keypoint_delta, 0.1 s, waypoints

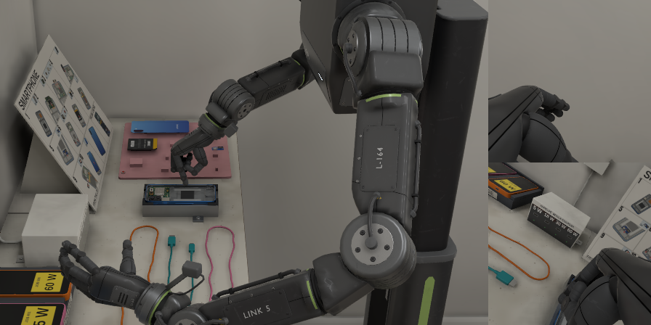R -97 874 1514, 0 98 -21, -100 -1 -5, 0, tips 19 38 68, 14 41 105, 5 36 63, -9 34 56, -19 33 51. L -203 722 1039, -43 -17 89, 86 23 46, 81, tips 13 10 103, 18 -89 104, 3 -89 105, -11 -90 102, -24 -88 86. Base. Camera 971, 1 48 88, 100 -3 0

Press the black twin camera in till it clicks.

R471502519500499498500499498t500500500i500499500m500500500r500500501l500500500 L500500501499500499500500499 B500501500
